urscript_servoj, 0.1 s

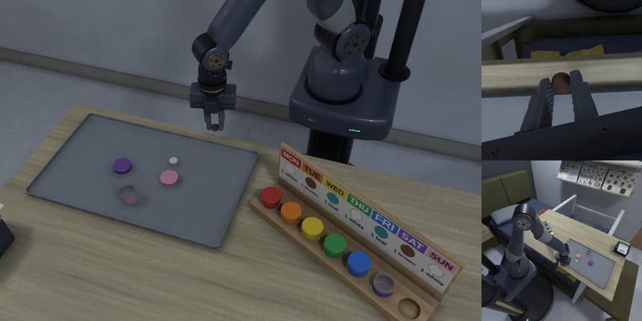R joints 46 32 108 0 40 -60, 314 -258 45, 1 -1 -100, -26 97 -1, 21. Torso joints 505. Base. Camera 1119 117 871, -63 -24 -74, -34 94 -1
servoj([0.7945, 0.5557, 1.8862, 0.0017, 0.6911, -1.0545])
rq_move(206)
set_torso([0.505])
set_base([0.000, 0.000, 0.0000])

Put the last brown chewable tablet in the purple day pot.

servoj([0.7959, 0.5362, 1.8813, 0.0018, 0.7173, -1.0558])
rq_move(213)
